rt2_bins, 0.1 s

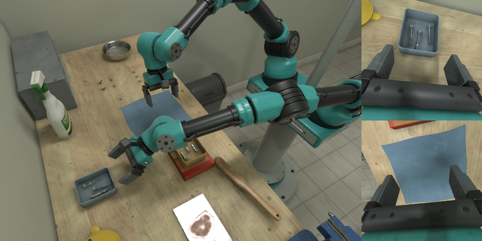R 732 -130 136, 1 29 -96, 100 -2 1, 94. L 967 20 64, 87 -3 -50, -3 -100 1, 94. Camera 1002 437 732, -35 -56 -76, -86 51 2

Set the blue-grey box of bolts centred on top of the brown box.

0 128 128 128 128 128 128 1 129 128 126 128 128 128 0
